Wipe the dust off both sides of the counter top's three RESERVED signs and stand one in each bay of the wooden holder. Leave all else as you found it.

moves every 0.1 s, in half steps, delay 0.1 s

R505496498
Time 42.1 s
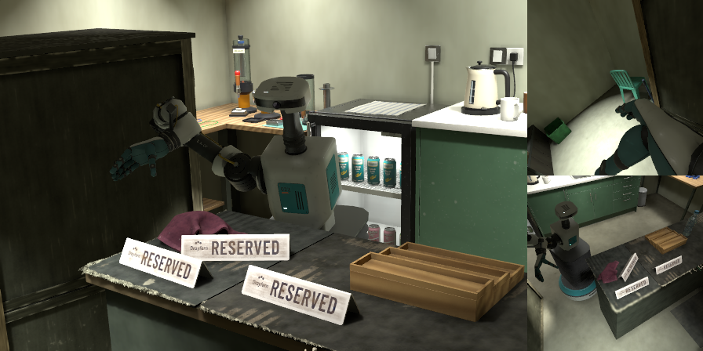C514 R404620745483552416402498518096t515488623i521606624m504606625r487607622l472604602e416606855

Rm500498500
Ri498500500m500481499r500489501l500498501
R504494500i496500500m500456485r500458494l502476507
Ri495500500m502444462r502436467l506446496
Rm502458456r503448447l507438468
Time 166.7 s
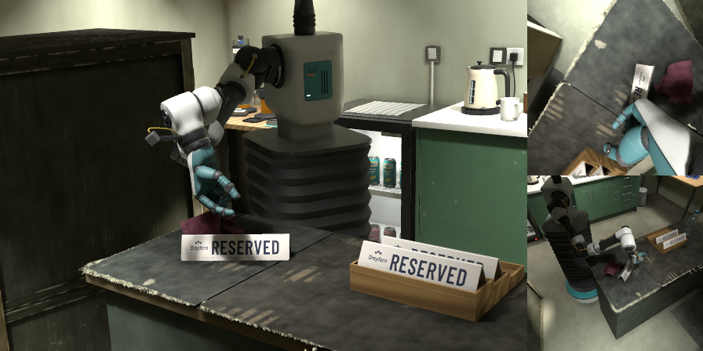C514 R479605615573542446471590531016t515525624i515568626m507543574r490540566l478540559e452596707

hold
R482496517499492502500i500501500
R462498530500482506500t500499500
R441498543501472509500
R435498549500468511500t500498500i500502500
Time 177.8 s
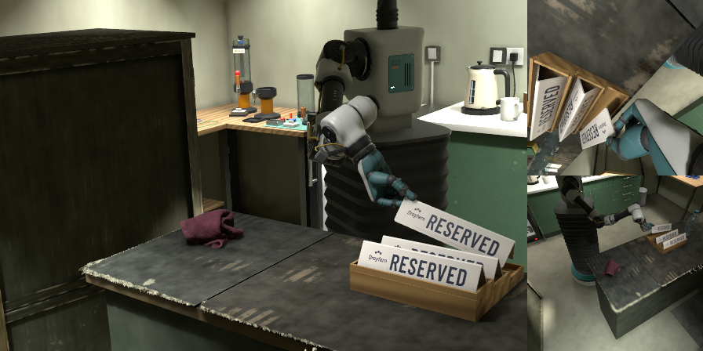C514 R573612621573520435500595530000t516536624i517551625m507545563r490543556l478542551e538602722

R501530503
R501528503500498504500t504522491i504482491
R502524501504496510500t500501500i500499500
R503520499504494517500t500498500i500502500
R504520500502494520500t500496500i500503500
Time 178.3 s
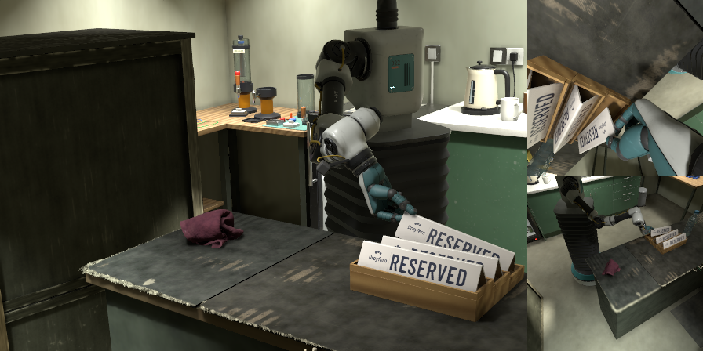C514 R573618621573526437493595531000t516535624i516554626m507545563r490543556l478542551e541602722

R504520500504494521500t500499499i500500499
R504516500504492521500t500497500i500502500
R503514499504492521500t500491500i499513500m500498503r500498503l500500502
R504512500504494521500i498517500m500499503r500499503l500499503
R506512500505494519500t499494500i498517499m500499507r500498507l501498506
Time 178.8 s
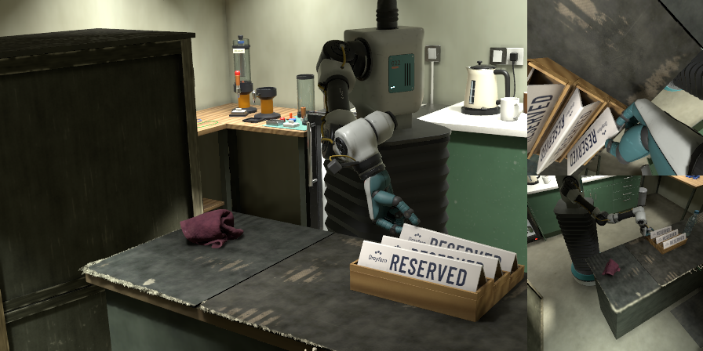C514 R573624620571541443474591533012t516527624i516565625m507544565r490542558l478541553e549598719

R507508499503494519500i499511499r500500504
R505504498502494520500i500504500m500500506r500499502l500500503
R507502499504494521500i500497501m500500505r500500502l500500502
R506500500504494517500i500494501
Rr500500502
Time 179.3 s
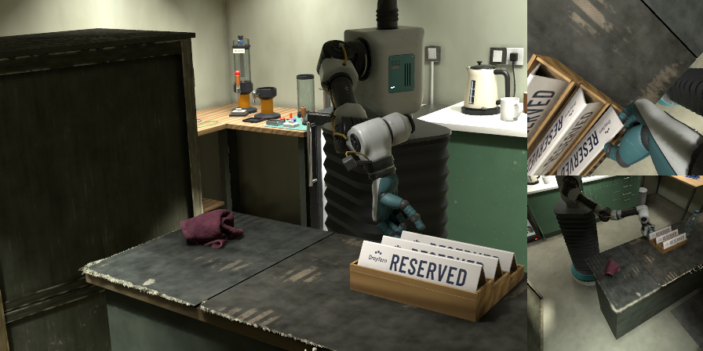C514 R575627619566554449457584534017t515525624i515571625m507544574r490541564l478540558e556593716

Rr500500502l500500501
Ri500498500
hold
Rr500499501
Rl501499501
R501494503
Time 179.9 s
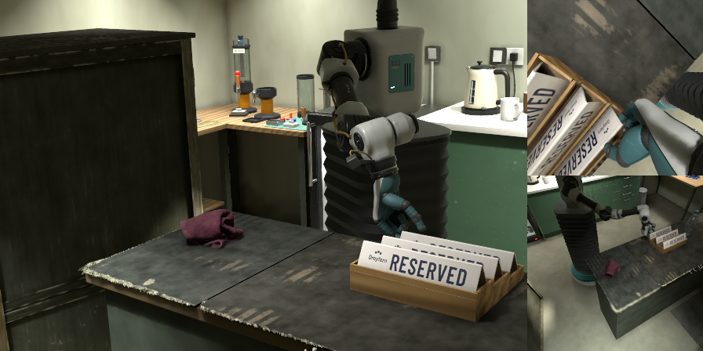C514 R575627619566555449457584534016t515525624i515568625m507544574r490540566l479539560e556592716

hold
hold
hold
R486494514
R472492525
R462484534
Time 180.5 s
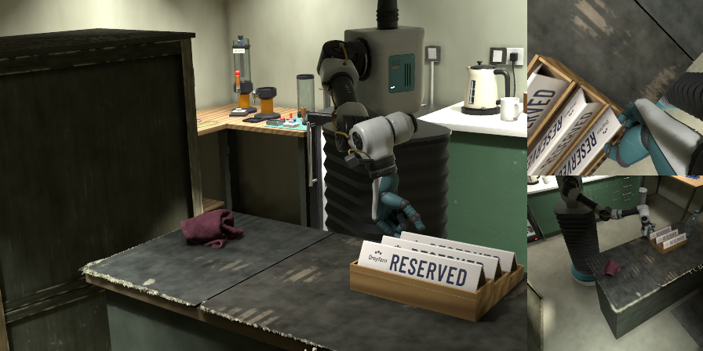C514 R571626621566555448457584534016t515525624i515568625m507544574r490540566l479539560e554595717

R467470534
R472446527499500497500
R481424520497500492500
R483410515497500486500
R483410515497500481500
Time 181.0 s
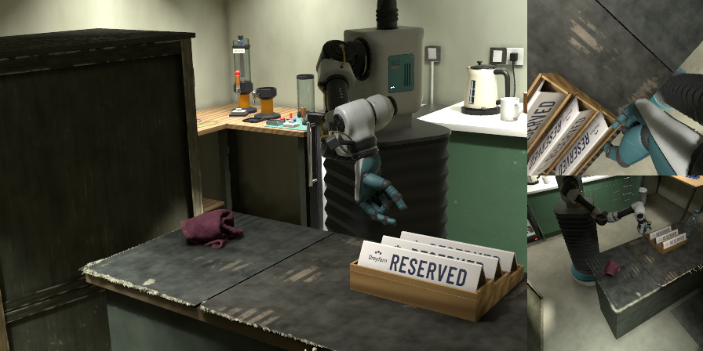C514 R565613626568551447461586533016t515525624i515568625m507544574r490540566l479539560e545597719

R486420514497500481500
R490438513497500486500
R496462509
R500482506499500497500
R503494503
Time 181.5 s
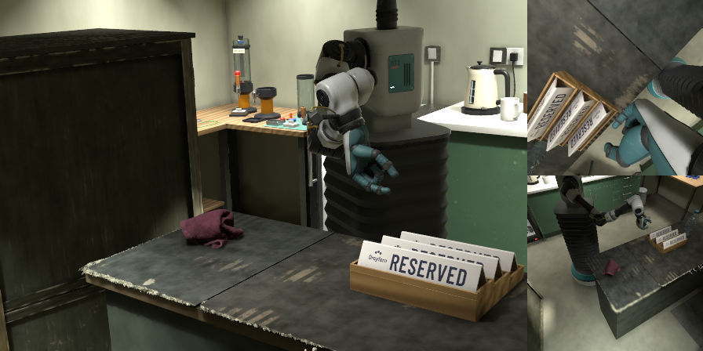C514 R563600628573543446470590531016t515525624i515568625m507544574r490540566l479539560e538595718

hold
hold
hold
hold
hold
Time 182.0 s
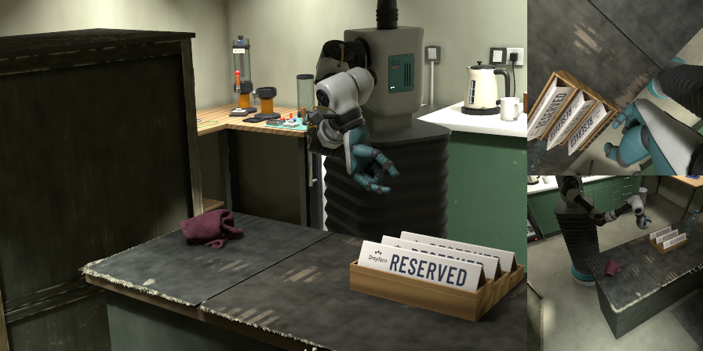C514 R562600628573543446470590531016t515525624i515568625m507544574r490540566l479539560e538595718

hold
hold
hold
hold
hold
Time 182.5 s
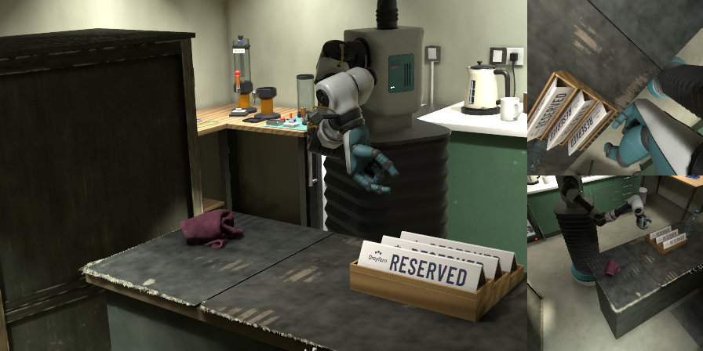C514 R562600628573543446470590531016t515525624i515568625m507544574r490540566l479539560e538595718

done
